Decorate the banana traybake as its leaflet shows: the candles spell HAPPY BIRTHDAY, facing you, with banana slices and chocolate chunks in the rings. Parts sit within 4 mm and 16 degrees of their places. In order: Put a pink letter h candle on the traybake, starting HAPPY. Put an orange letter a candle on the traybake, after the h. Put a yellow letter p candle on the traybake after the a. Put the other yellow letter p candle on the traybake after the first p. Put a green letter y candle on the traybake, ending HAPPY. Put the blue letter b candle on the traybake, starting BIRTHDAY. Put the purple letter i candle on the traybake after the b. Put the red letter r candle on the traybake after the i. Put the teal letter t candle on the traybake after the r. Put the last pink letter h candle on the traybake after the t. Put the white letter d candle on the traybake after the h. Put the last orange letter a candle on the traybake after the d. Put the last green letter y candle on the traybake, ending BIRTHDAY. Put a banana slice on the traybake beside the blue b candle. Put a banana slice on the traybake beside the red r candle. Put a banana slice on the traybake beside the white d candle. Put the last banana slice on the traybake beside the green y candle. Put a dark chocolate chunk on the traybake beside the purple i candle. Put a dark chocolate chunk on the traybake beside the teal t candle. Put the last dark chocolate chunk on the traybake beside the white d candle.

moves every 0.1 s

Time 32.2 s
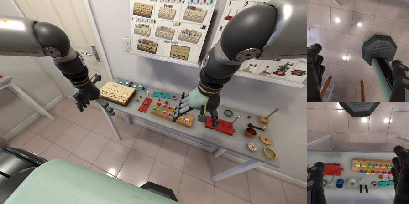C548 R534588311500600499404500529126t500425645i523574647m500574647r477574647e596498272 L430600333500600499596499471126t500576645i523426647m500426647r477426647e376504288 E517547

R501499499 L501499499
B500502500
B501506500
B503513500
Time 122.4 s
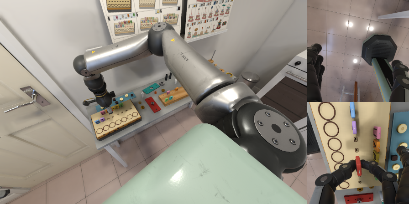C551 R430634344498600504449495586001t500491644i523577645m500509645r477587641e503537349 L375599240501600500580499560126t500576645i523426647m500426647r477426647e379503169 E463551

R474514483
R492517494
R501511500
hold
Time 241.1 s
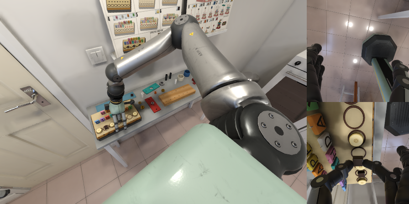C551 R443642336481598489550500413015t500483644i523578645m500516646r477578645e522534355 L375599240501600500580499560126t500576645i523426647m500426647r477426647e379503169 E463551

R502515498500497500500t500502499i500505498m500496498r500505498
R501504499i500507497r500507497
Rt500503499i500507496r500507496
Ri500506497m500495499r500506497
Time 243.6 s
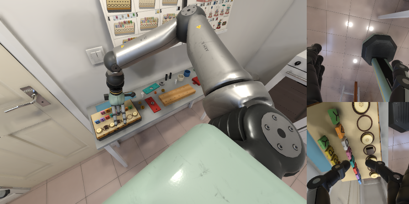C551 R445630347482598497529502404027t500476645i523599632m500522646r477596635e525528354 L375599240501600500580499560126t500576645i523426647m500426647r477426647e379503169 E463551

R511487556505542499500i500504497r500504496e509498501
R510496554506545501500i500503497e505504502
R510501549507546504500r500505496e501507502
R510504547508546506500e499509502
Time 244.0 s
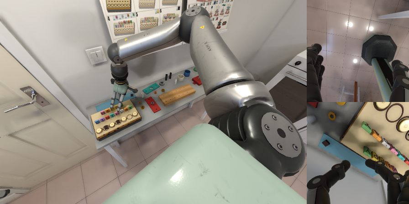C551 R449628371484597518461511408027t500476645i523602630m500522646r477597634e528529354 L375599240501600500580499560126t500576645i523426647m500426647r477426647e379503169 E463551

R510508548508545508500
R510515550508545511500r500504496
R510526549508542513500r500503497
R509539543507536512500r500503497
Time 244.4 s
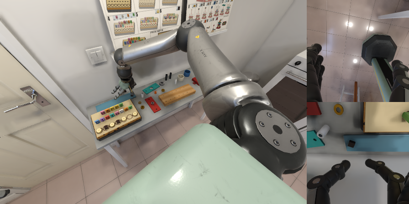C551 R453637393488592538412508453027t500476645i523602629m500522646r477599632e528537356 L375599240501600500580499560126t500576645i523426647m500426647r477426647e379503169 E463551

R507544532506528511500e490533502
R504539517505518508500e491527500
R501527505503510505500e493521500
R500513499e496512500
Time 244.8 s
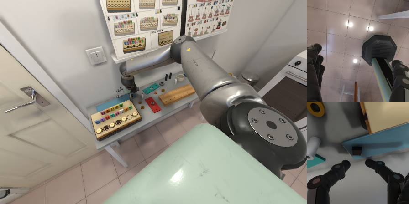C551 R454653400489588545403500476027t500476645i523602629m500522646r477599632e525549356 L375599239501600500580499560126t500576645i523426647m500426647r477426647e379503168 E463551

Re498504501
Rr500504496
hold
R501501500
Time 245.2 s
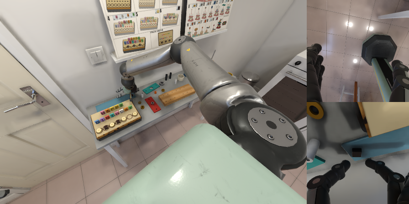C551 R454652400489588546403500476027t500476645i523602629m500522646r477600632e525549357 L375599239501600500580499560126t500576645i523426647m500426647r477426647e379503169 E463551

R502507501500499501500
R502511501t500503500m500498500r500503497
R502510501500499500500t500505500m500495500
R500507499
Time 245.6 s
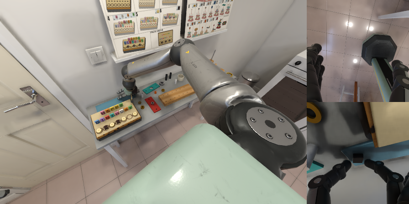C551 R454657400488588545403500475022t500479645i523602629m500519646r477599632e525552357 L375599239501600500580499560126t500576645i523426647m500426647r477426647e379503168 E463551

R500504499t500505500m500495500
Rt500503499i500499501m500496499r500503497
Rt500506498i500495504m500491497r500501499
Rt500508497i500494505m500488495r500497502
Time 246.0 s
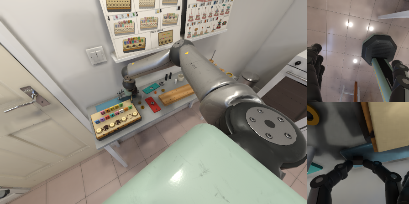C551 R454657400488588545403500475016t500482644i523600631m500516646r477598633e525553357 L375599239501600500580499560126t500576645i523426647m500426647r477426647e379503169 E463551

Ri500494505r500495504
Rt500508497i500494505m500489496r500495504
Ri500493505r500497502
Ri500493505r500498501
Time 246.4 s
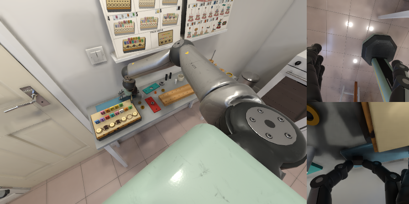C551 R454657400488588545403500475015t500482644i523592637m500515646r477591639e525553357 L375599239501600500580499560126t500576645i523426647m500426647r477426647e379503169 E463551

R501496500i500493504r500498501
R501487499500498500500i500493504r500496502
R501474497499494499500i500493504r500495503e506483502
R502460493497487496500i500493504r500495503e511473501
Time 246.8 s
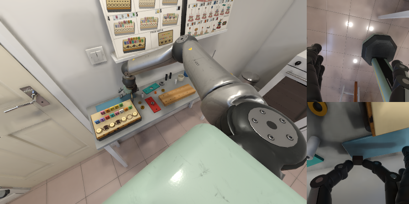C551 R454650399486589543405501468015t500482644i523584642m500515646r477586641e527549357 L375599239501600500580499560126t500576645i523426647m500426647r477426647e379503168 E463551

R503453486495479494500i500493503r500495503e517467500
R504454476494472494500e523467499
R505461468494467494500
R505472464494464495500
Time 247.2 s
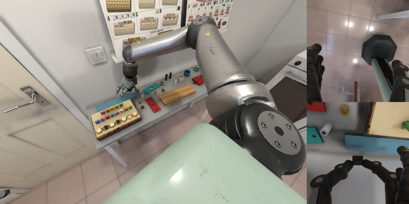C551 R455631388478593528429505430015t500482644i523578645m500515646r477582644e537535357 L375599239501600500580499560126t500576645i523426647m500426647r477426647e379503169 E463551

R505481462493462497500
R505488461494460499500
R505492460495460502500e521493497
R506496459496461504500e519496497
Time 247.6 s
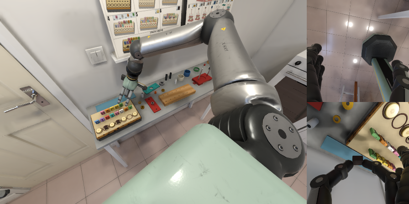C551 R457627370468595505480498402015t500482644i523578645m500515646r477582644e548531355 L375599239501600500580499560126t500576645i523426647m500426647r477426647e379503169 E463551

R506499457497461505500
R506506454498462507500
R506515454498466508500
R505528461499471508500
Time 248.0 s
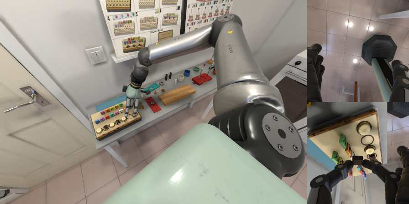C551 R459631351461591483534497406015t500482644i523578645m500515646r477582644e555533355 L375599240501600500580499560126t500576645i523426647m500426647r477426647e379503169 E463551

R504535472500478507500
R502533486500486505500
R502524495500493503500e497520502
R501512499e501513502
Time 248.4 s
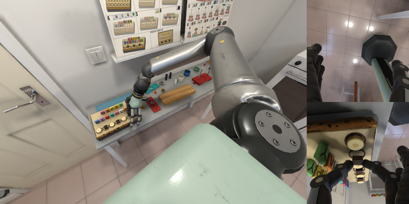C551 R459644345460588476551500414015t500482644i523578645m500515646r477582644e555542356 L375599240501600500580499560126t500576645i523426647m500426647r477426647e379503169 E463551

hold
hold
hold
R500501499500494500500
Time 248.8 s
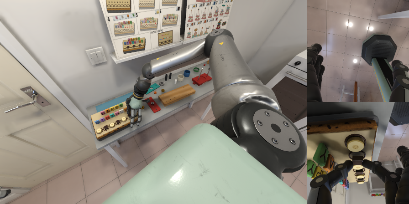C551 R459645345460588475552500415015t500482644i523578645m500515646r477582644e555544356 L375599240501600500580499560126t500576645i523426647m500426647r477426647e378503169 E463551

R499503500500488500500
R499503500500491500500
R499503499t500506498m500492497
R501502499t500502499m500497499
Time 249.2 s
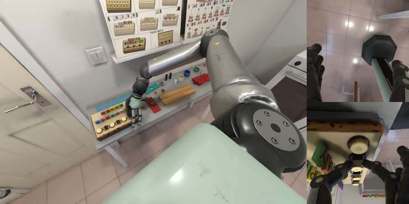C551 R459646345463588471561500421015t500482644i523578645m500515646r477582644e552544357 L375599240501600500580499560126t500576645i523426647m500426647r477426647e379503169 E463551

R501501500t500499500m500501500
R501500500
Rt500499500m500501500
Rt500499500
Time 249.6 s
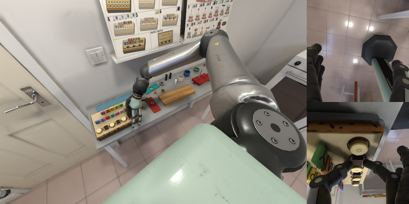C551 R459647345462588471561500421019t500481644i523578645m500517646r477582644e551544357 L375599240501600500580499560126t500576645i523426647m500426647r477426647e378503169 E463551

Rt500498500i500502499m500502500r500501499
Rt500498500
Ri500504498r500504498
R501497499i500511494m500502500r500512493
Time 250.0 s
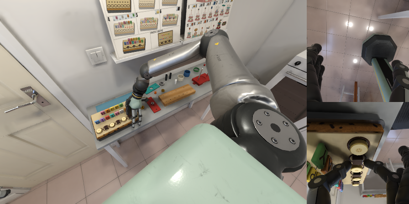C551 R459647345462588471561500420022t500479644i523581643m500519646r477585642e551544357 L375599240501600500580499560126t500576645i523426647m500426647r477426647e378503169 E463551

R501488499t500499500i500513492r500513491
R501477500t500498500i500516490m500503500r500513490
R506462501501500499500t500494500i500512492m500506500
R513452502502500497500t500492500i500509493m500508500r500507494
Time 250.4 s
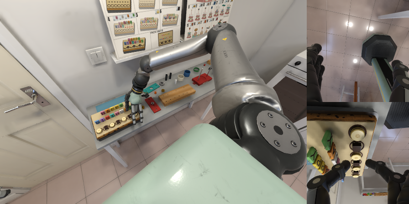C551 R461634345463589472560500420030t500476645i523598633m500523646r477595635e555540356 L375599239501600500580499560126t500576645i523426647m500426647r477426647e379503169 E463551

R526453506504500495500i500505496e520472491
R539462510505500493500r500506495
R548475512504500493500r500506495
R551486514503500494500i500501499r500506494
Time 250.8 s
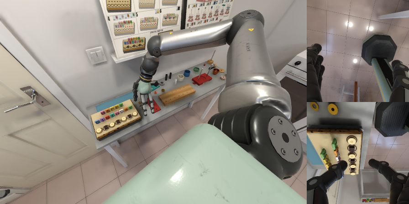C551 R478619351471593479560500420040t500471645i523602629m500528646r477600631e567530351 L375599240501600500580499560126t500576645i523426647m500426647r477426647e379503169 E463551

R542494512502499496500r500503497
R529498508r500502498e517509494
R515500503501500498500
hold
